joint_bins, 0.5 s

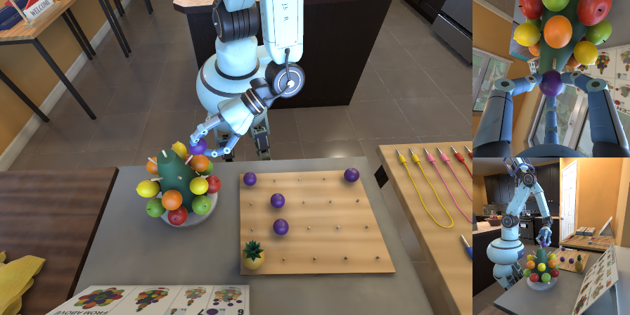R joints -5 19 137 -81 61 80, 327 -188 994, 7 -86 -51, 99 1 13, 35, tips 0 -25 146, 22 12 146, -24 13 146. Torso joints 278. Base. Camera 721 -166 1426, -60 10 -80, 25 97 -7

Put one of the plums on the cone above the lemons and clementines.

130 131 128 124 128 132 38 128 128 128 128 128 128 128 128 128 128 128 128 128
